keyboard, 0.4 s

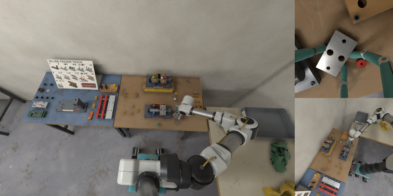R 291 1159 411, 0 100 0, 57 0 -82, 45, tips 0 -49 200, 16 10 200, -16 10 201. Base. Camera 1172, 0 89 45, 100 1 0

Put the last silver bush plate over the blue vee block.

> r42 x15
